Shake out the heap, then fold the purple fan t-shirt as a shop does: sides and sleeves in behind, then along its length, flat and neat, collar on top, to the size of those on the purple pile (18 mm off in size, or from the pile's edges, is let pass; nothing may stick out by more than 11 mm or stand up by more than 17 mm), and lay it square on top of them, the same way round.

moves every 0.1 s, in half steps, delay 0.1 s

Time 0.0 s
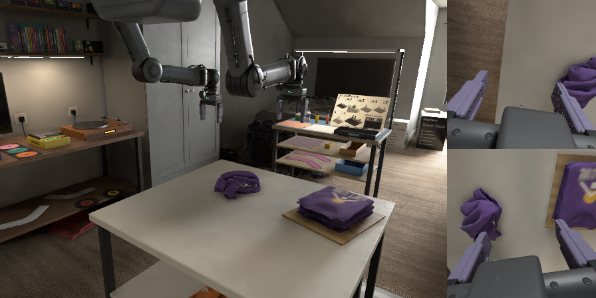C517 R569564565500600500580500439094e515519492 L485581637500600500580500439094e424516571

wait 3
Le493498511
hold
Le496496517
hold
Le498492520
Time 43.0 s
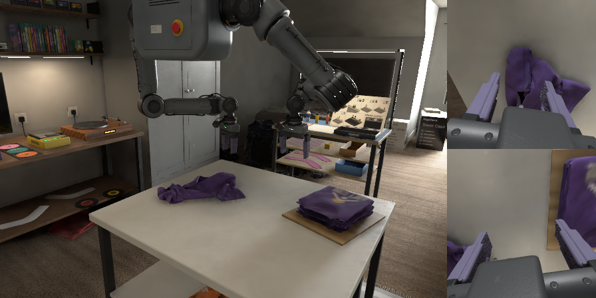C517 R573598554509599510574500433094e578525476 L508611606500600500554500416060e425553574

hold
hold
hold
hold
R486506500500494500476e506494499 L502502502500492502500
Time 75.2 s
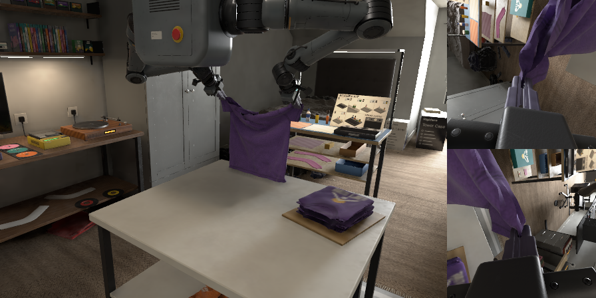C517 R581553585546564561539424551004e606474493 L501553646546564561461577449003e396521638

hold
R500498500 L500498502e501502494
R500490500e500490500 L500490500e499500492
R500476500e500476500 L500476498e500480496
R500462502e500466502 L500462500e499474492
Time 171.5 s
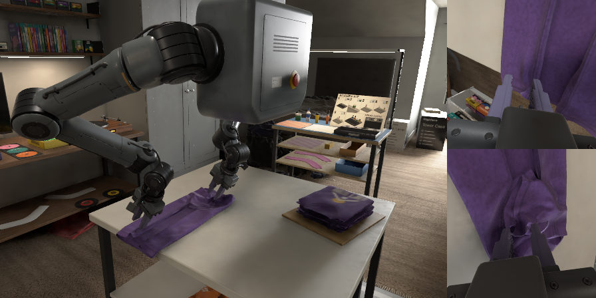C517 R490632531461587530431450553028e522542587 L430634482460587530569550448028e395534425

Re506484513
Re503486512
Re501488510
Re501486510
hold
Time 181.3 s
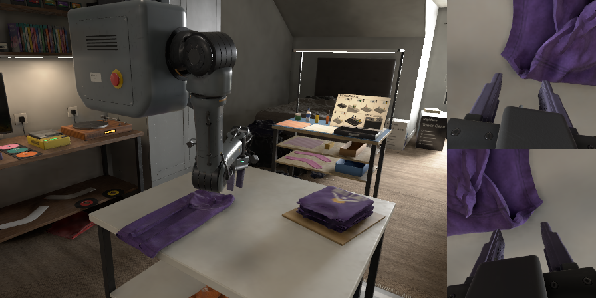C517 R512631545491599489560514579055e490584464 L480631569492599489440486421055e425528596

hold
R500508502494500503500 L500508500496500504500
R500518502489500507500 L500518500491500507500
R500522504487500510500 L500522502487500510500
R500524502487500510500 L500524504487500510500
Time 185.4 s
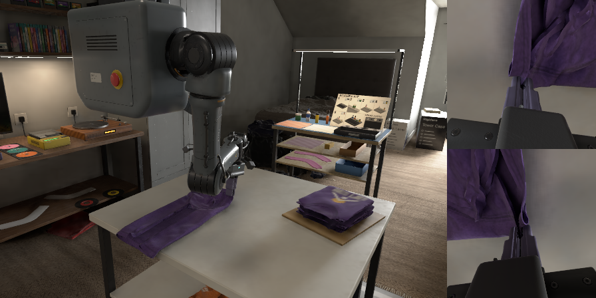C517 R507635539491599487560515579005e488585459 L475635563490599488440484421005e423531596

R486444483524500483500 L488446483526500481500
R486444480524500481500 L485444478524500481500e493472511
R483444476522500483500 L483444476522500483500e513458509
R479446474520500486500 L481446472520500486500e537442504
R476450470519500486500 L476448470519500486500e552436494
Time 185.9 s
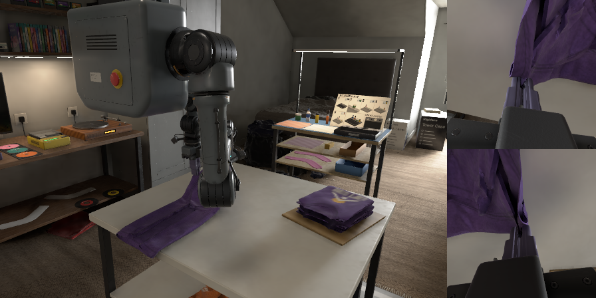C517 R503619534508599511560487579004e496585440 L472619558508599510440513421005e420522600

R476454467515500488500 L476454468515500488500e562434483
R476460467513500490500 L476460467513500490500e575436471
R476466470511500493500 L476466468513500492500e584446458
R481472474509498493500 L479472472509500495500e573454455
R488484483506500495500e531486492 L486484483506500497500e547472468
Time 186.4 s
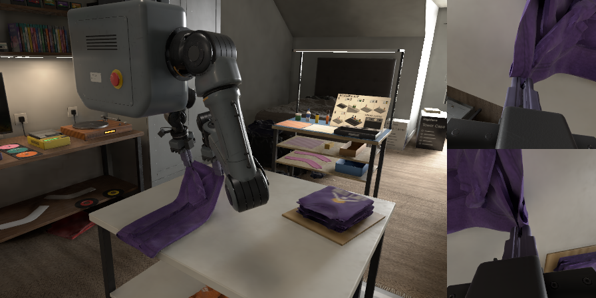C517 R496607525519595525558469575004e515580430 L465607549520595525443532425005e438505595

Re509490495
hold
hold
hold
hold
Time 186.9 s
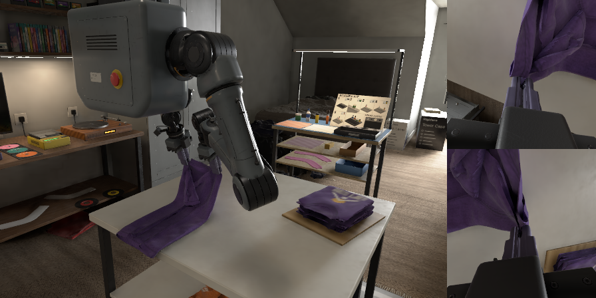C517 R495605523521594527557466575004e519579429 L463605547521594527443534425005e444502591

hold
R502498500
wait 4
R502500502 B499500500
R502500504 L502500504 B498500500
R502502504 L502500504 B497500500
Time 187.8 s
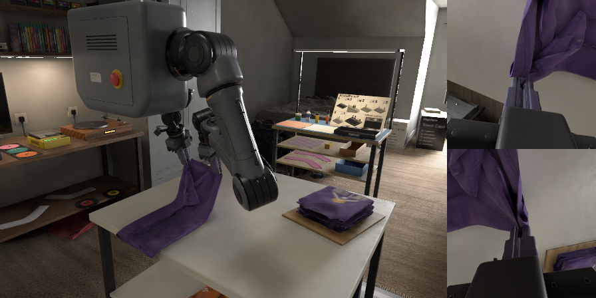C517 R495605523521594527557466575004e518579429 L463605547521594527443534425005e443502591

R505500506 L505500506 B497500500
R507500507 L507500507 B496500500
R507500509 L507498509 B495500500
R505500509 L507498509 B494500500
R507500509 L507500511 B493500500
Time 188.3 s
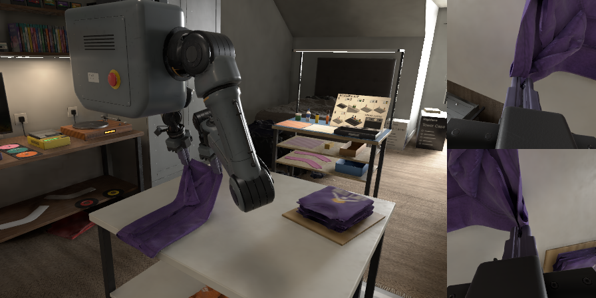C517 R495605523521594527557466575004e516579428 L463605547521594527443534425005e440501590

R512500513 L510500513 B492500500
R512500515 L510500513 B492500500
R510500515502500500500 L510500515 B491500500
R512498517 L512500517 B490500500
R514500515 L514500517 B489500500
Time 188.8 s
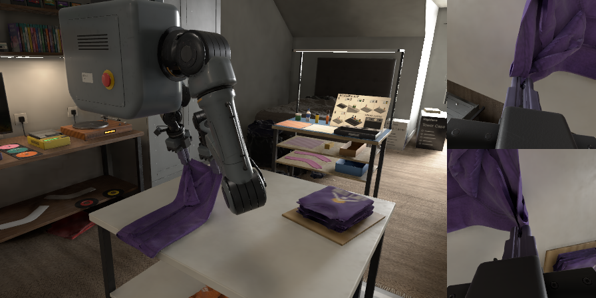C517 R495605524521594527557466575004e511581427 L463605547521594527443534425005e434500589

R514500517 L514500517 B489500500
R514500519 L514500519 B489500500
R516500520 L516500520 B488500500
R517500522 L516500520 B487500500
R517498522 L516500520 B486500500
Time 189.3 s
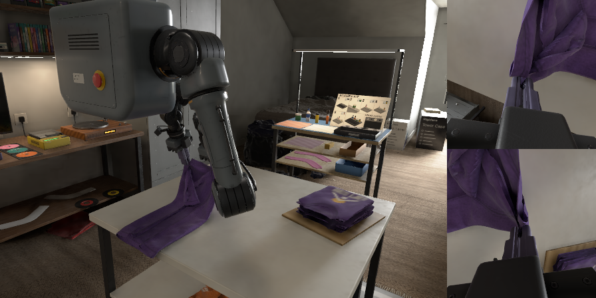C517 R495605524521594527557466575004e504582425 L464605548521594527443534425005e427499586

R519498522 L517500522 B485500500
R519498524 L519500524 B485500500
R519500524 L519500524e493492505 B485500500
R521500526 L519500526 B485500500
R519500524 L519498526 B485500500
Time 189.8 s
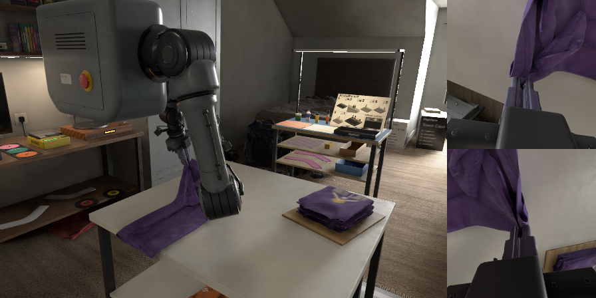C517 R495605524521594527557466575004e496583424 L463605547521594527443534425005e419498582

R519500526 L519498526 B484500500
R521500526 L521500526 B483500500
R521500526 L521500526 B483500500
R521500526 L521500526 B483500500
R521498528 L521500528 B483500500
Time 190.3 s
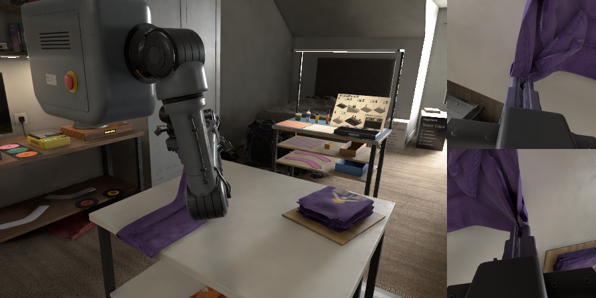C517 R495605523521594527557466575004e489584423 L463605547521594527443534425005e410498576

R521498528 L519500528 B483500500
R519500528 L519500528e502492500 B483500500
R521500528 L521500528e504494500 B483500500
R523500528 L523498528 B483500500
R521500526 L521500526 B483500500
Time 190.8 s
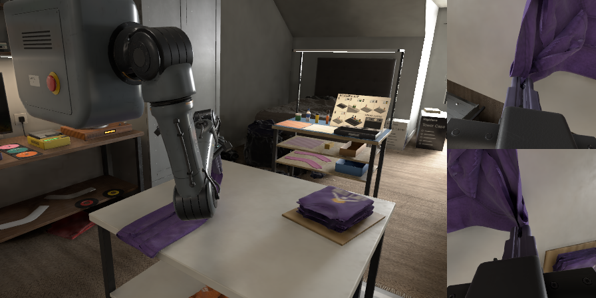C517 R495605524521594527557466575004e482584424 L463605548521594527443534425005e404497569

R521498526 L519500526 B483500500
R519498526 L519500526 B483500500
R521500528 L521500526 B484500500
R521500526 L521500526 B484500500
R519498526 L521498526 B484500500
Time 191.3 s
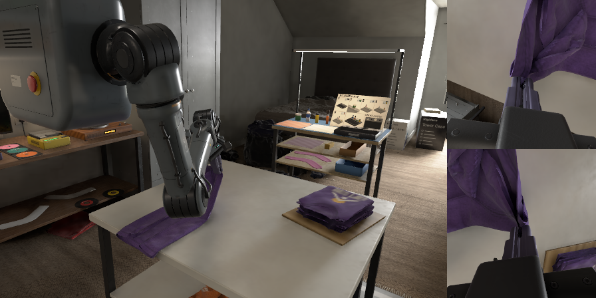C517 R496605524521594527557466575004e476583424 L463605548521594527443534425005e398497562

R519500524 L519500524 B484500500
R519500524 L519500524 B485500500
R519498524 L519500524e510498497 B485500500
R519500524 L517498524e508496497 B486500500
R516500520 L517498522e506498497 B486500500
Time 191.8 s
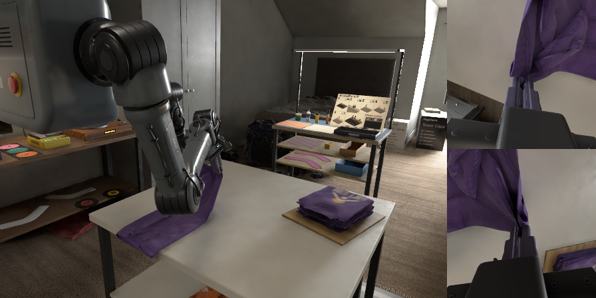C517 R496605524521594527557466575004e471581423 L464605548521594527443534425005e394497554

R516500520 L517500522 B487500500
R516498520 L516500520 B487500500
R516498520 L514500520 B488500500
R514500519 L514500517 B489500500
R512500517 L514500517 B489500500
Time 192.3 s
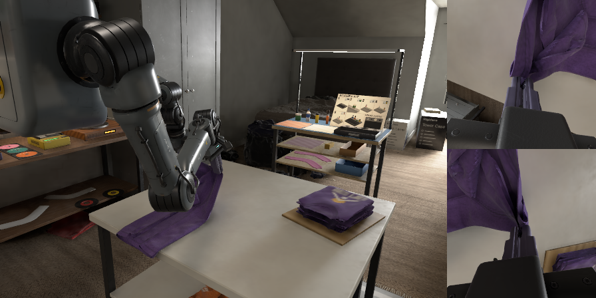C517 R496605524521594527557466575004e468579423 L464605548521594527443534425005e391498548

R512500517 L514498517 B490500500
R512500515 L510500515 B491500500
R512498515 L510500515 B491500500
R510498513 L510500513 B492500500
R507500511 L509500509 B493500500
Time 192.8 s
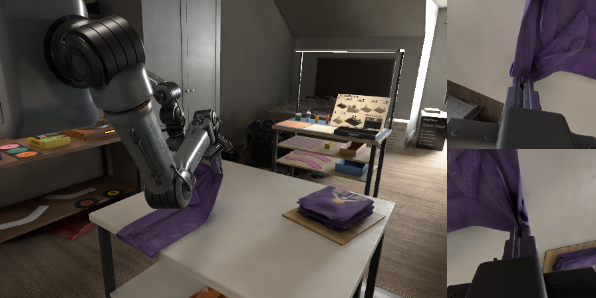C517 R496605524521594527557466575004e466577423 L464605548521594527443534425005e389499543

R509500511 L509500509 B494500500
R509500509 L507500509 B494500500
R507500505 L505500507 B495500500
R503500506 L503500506 B496500500
R505498506 L505498506 B497500500
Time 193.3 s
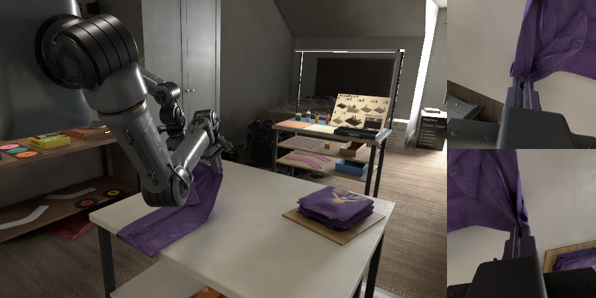C517 R496605524521594527557466575004e465576423 L463605547521594527443534425005e388499540

hold
R502500502 L502500502 B499500500
hold
hold
hold
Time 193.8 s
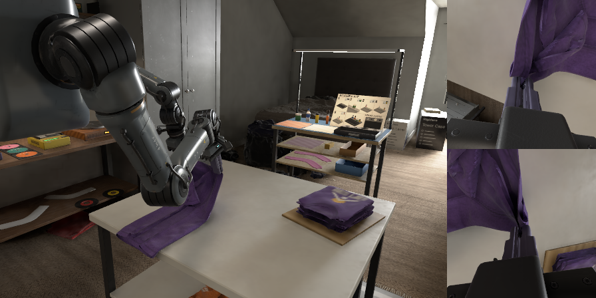C517 R496605524521594527557466575004e464576423 L464605548521594527443534425005e388499539

hold
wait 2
R488484483506500495500 L488484483506500495500
R474468467513500490500 L474468467513500490500
R467464457515500488500 L467462459515500488500
R470468463513500488500 L472466463513500488495
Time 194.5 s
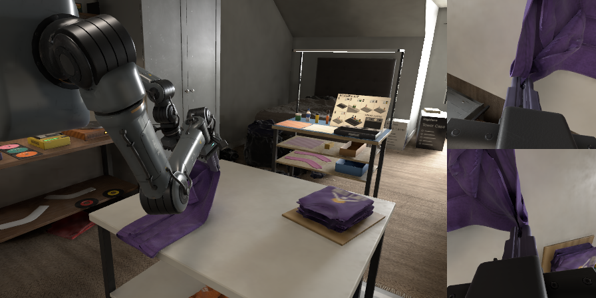C517 R492600519525591533555458572004e465578417 L460601543525591533445541428005e385497540

R484478480 L486478480
L497492494504500498500
hold
R500500502
hold
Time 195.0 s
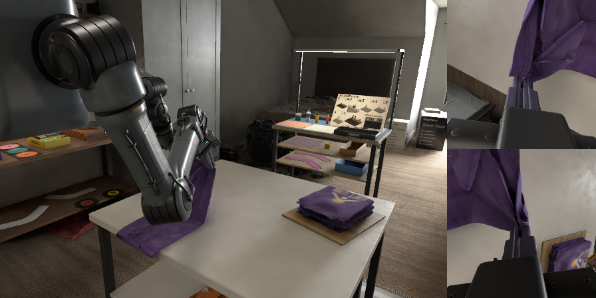C517 R489597515528589537554453570004e468580410 L457597539529588537447547430004e381494541

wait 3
B497500500
B486500500
B471500500
B457500500
B449500500
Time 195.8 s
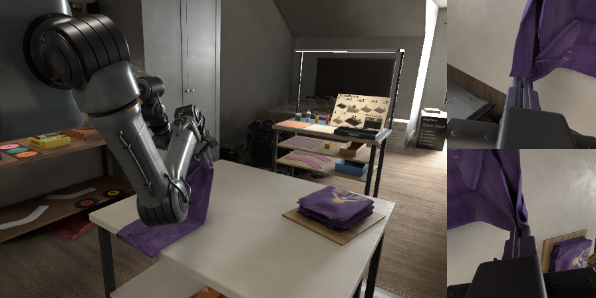C517 R486596511529588537554453570004e464580406 L454596535529588537447547430004e378494536

R498500498502500500500 B447500500
R500500500 B451500500
B460500500
B473500500
hold
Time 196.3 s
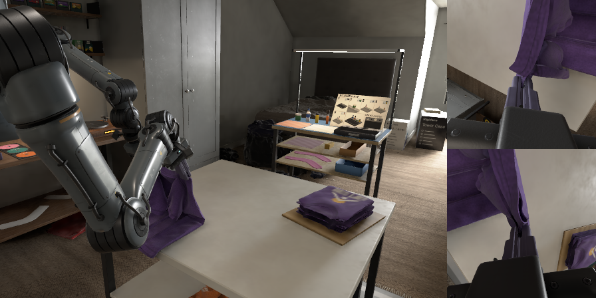C517 R468597489528588537554453570004e447580384 L437597513529588537446547430004e361494515

hold
hold
hold
hold
hold
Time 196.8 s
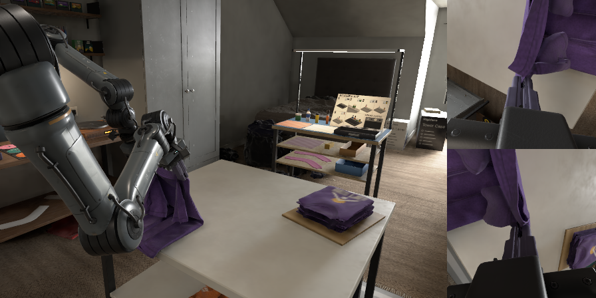C517 R467597487528588537554453570004e446580382 L436597511529588537447547430004e360494514

hold
hold
hold
hold
hold
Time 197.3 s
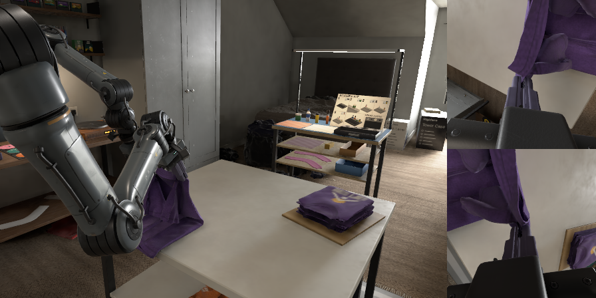C517 R467597487528588537554453570004e446580382 L435597511529588537447547430004e360494513

hold
hold
Le493516505
Le479540510
Le473554513
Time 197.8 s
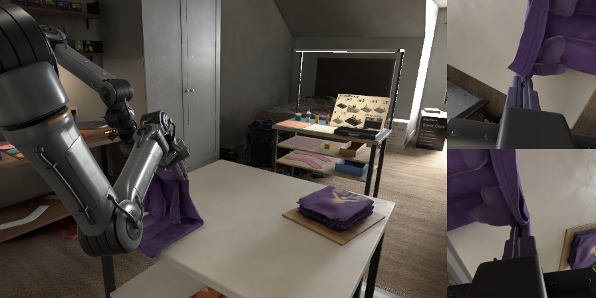C517 R467597487528588537554453570004e446580382 L436597511529588537446547430004e359495514

Le475556509
Le478556504
Le480554502
R493502489506500495500 L490504487506500495500
R481508472515500488500 L478510470515500490500
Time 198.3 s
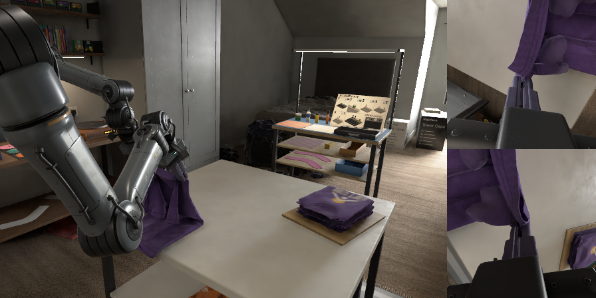C517 R467597487528588537554453570004e446580382 L435597511529588537446547430004e353510516

R469518457520500484500 L469520457520500486500
R465524454522498483500 L466526452522498483500
R469522461519498488500 L471524459519498486500
R478520470513498490500 L480520470513500488500
R479520478511500493500 L481520478511500491500
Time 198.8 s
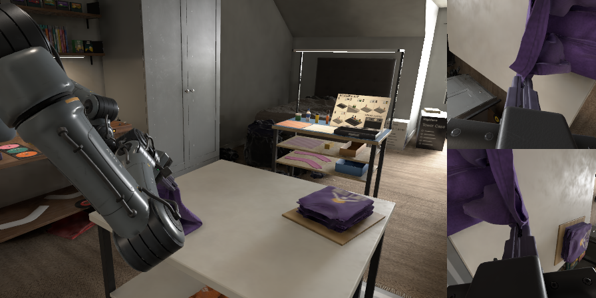C517 R460601477539576551546435561004e471571366 L428602501539577551454564439003e352518515

R480520480511500493500 L481520478511500493500
R481520476509500493500 L483520476511500493500
R483526474507500493500 L483522478511500493500
R481532474507500495500 L481528478509500493500
R481532476507500493500 L481530478509500493500
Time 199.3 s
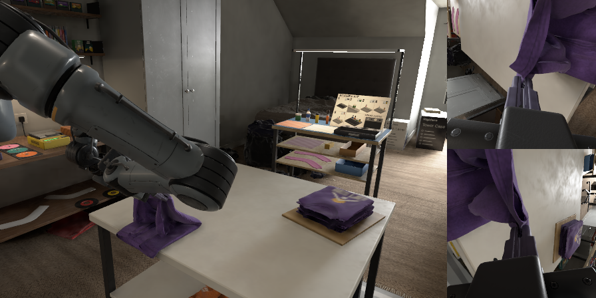C517 R455607471545568559541426554004e491549377 L423607494545568558459574446003e354527512

R481532474507500493500e502428602 L483530478509500493500e492542485
R485532478507500493500e488442592 L484530480507500495500e497530488
R488532481505500493500e478466571 L486530483507500495500e511514489
R488532481504500496500e470484558 L490528485506500495500e521506488
R490530483504500496500e468492552 L490528485504500496500e520510486
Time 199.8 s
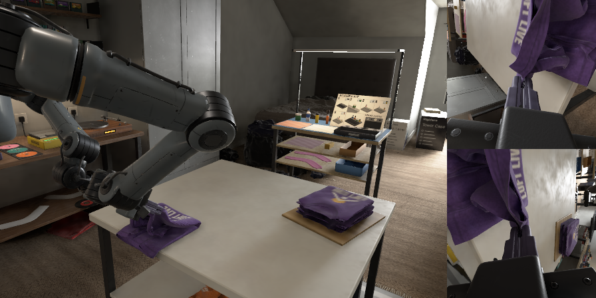C517 R450615465548560564537420548004e490531402 L419616489548560564464580452003e354536508

R488530485504500496500e471490546 L488528487506500497500e520516486
R486538485506500495500e471492542 L488538485506500497500e526518477
R486558481507500493500e458514539 L488558481507500495500
R490570483507500493500e449538532 L488570483509500493500
R490570487506502495500e450550520 L488570487507500493500
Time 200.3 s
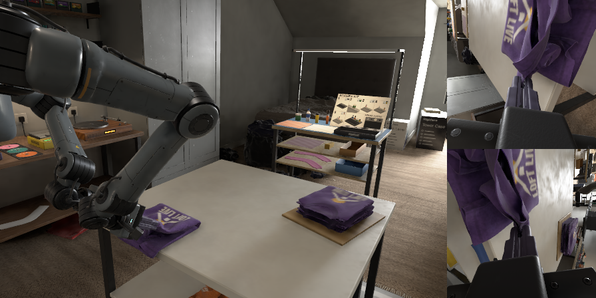C517 R447626461551554567532416543004e480530416 L416626485551555567467584457003e362540502

R495554493504502498500e459544509 L495552494506500495500
R500524496 L500524498
R500504502
hold
hold
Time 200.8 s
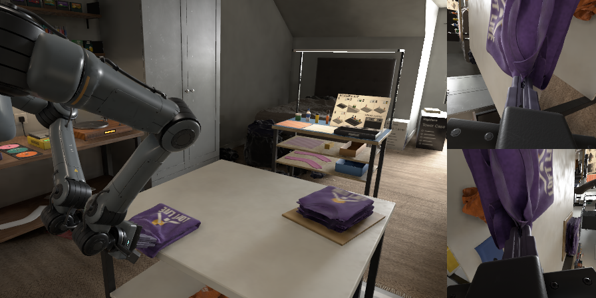C517 R446637459552550569530414540004e472538419 L414638483552550569470587460003e370545494

R500500498502500500500
R500500500
L502500502
hold
hold
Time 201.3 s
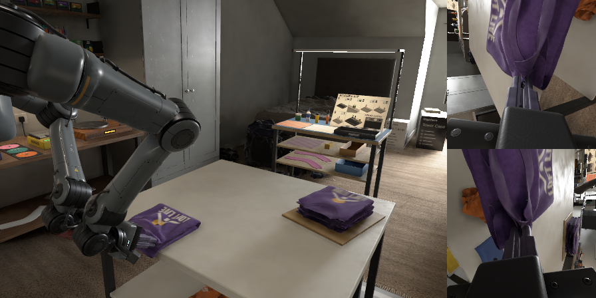C517 R446637459552550569530413540004e471538419 L414637483552550569470587460003e370544494

hold
R500498502500500500511 L500496502500500500512
R502494504500500500526 L503494506500500500527
R505490506 L505492507
R507490507500500500536 L505492506500500500537
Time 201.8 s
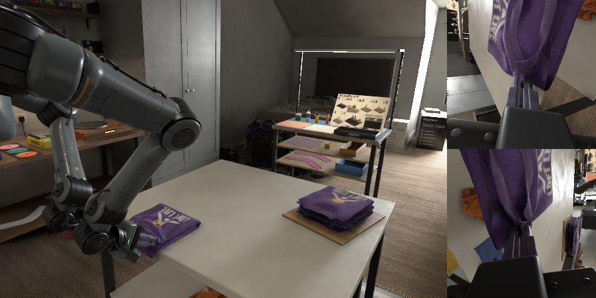C517 R447637460552550569530413540004e472538419 L415637484552550569470587460003e370544494

R505492506 L505492506
R502492504500500500521 L502492504500500500521
R500494502 L500494502
R498496498500500500505 L498496498500500500505
R493496493502500498500 L495496493502500498500
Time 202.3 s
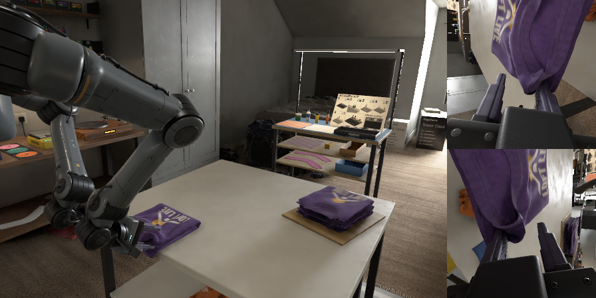C517 R447635461552550569530413540050e473536419 L416635485552550569470587460050e369542496

R490496487504500498500 L491496489504500498500
R488496483504500498500 L488496485504500498500
R486496483506500495509 L486496481506500495510
R486498481507500495500 L486496481507500495500
R484498480507500495500 L484498480507500495500
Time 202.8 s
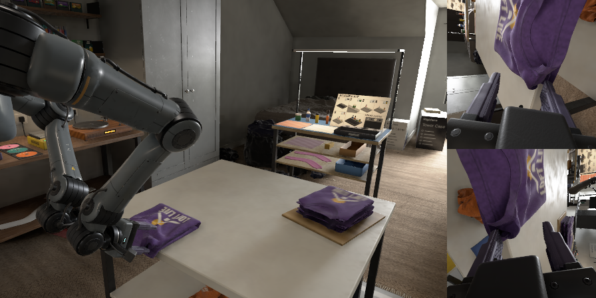C517 R444633457554546571528411537059e472538419 L413633481554546571472589464060e365547496

R486498480509500493500 L486498480509500493500
R486498480509500491511e485534488 L486498480509500491510
R486500480511500491500e482538486 L484500480511500491500
R486502481513500490500e479536488 L486502481513500490500
R488508485511500493500e477534491 L490508485511500493500
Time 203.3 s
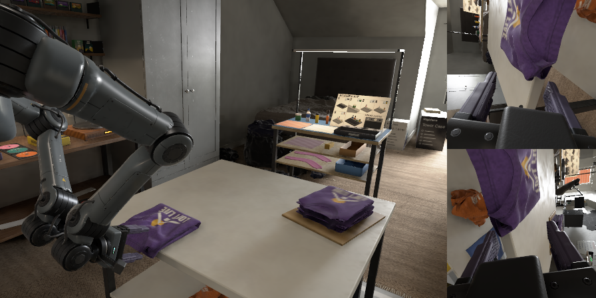C517 R440633451557535575521406528070e467545417 L408633475556535575479594472070e361554492

R491514489509502493500e479532488 L493514491509500493500
R495516494507500493500e479528490 L495516494507500493500
R496514496506500495500e481522492 L496514496506500495500
R498508498e489512495 L500508496
Re498504496
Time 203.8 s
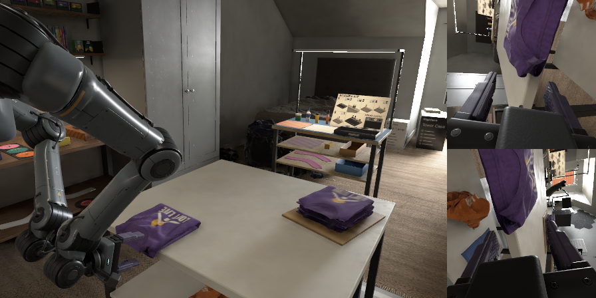C517 R438637449558526577516403521070e461553415 L407636473558526577484596479070e362559486

L500500502
R500500500
hold
hold
R504512502496500502510 L504512502498500502510
R509522507493500505500 L509522505493500505500
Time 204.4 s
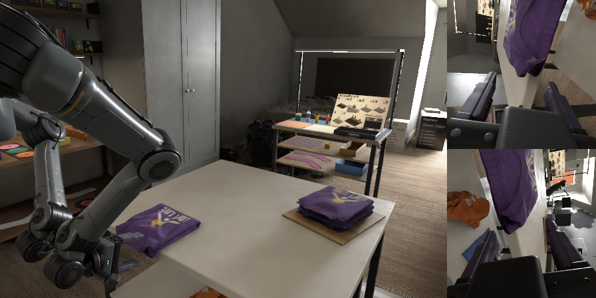C517 R438637449559526577516404521070e461554414 L407637473558526577484596479070e362559486

R511526511491500507500 L513524509489500507500
R512524517489500509500 L515522512489500509500
R515514522491500507500 L518516520493500507500
R519506526 L521508526496500502500
R521502528498500502500 L521502528
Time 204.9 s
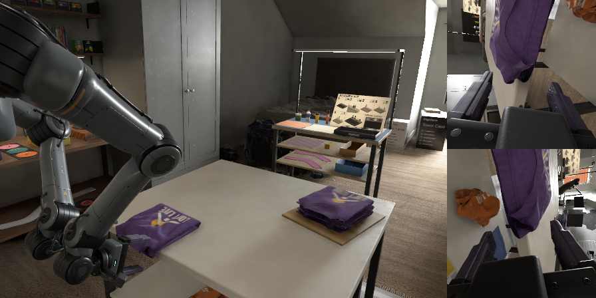C517 R441642453557536574521407529080e461551417 L410642476556536575478593472080e367556485

R521502528 L521500528498500502500
R521500526 L521500526
R519500524e489498509 L519500526
R517502522498500500500e481502510 L517502522
R512500521498500500490e479502512 L514500519498500500490
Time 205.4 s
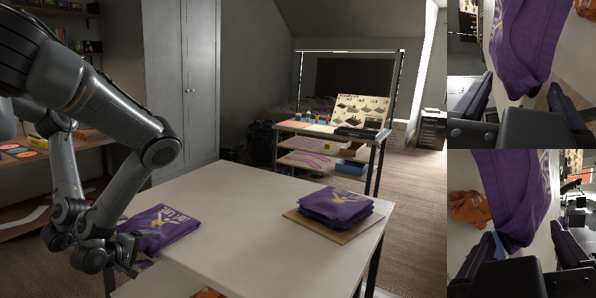C517 R447643460556537574522407529080e460548420 L416643484556537574478593471080e373551486

R507496511e491502505 L507496509
R500494500500500500478 L500494502500500500478
R497494494 L498494496
R497494494500500500481 L495496494500500500479
R498496496 L496496496
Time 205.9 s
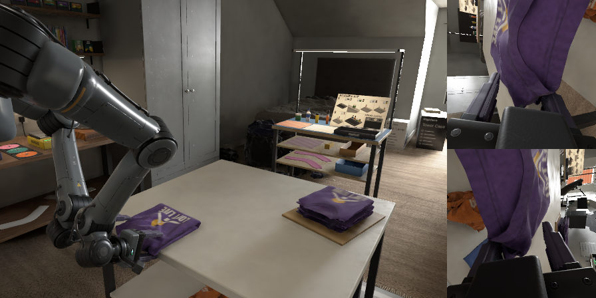C517 R449642462556538574522407530058e458549421 L418642486556537574478593470058e374549487

R498498496500500500488 L498496496500500500490
R498500496 L497500494500500500490
R498502496500500500490 L497502494500500500490
R495506494500500500490 L498504496500500500490
R495508494500500500490 L498508498500500500490
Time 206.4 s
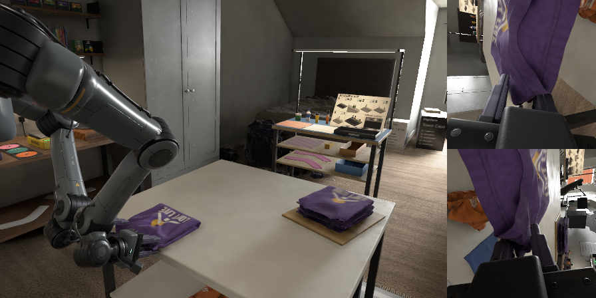C517 R448641461556538574523407530024e459549420 L417641485556537574477593470036e373550487

R498510496500500500490 L498510496
R498510498500500500490 L498510496500500500490
R498506498 L498508496500500500490
R500504498 L498506498500500500490
R500502498500500500493 L498502498500500500492
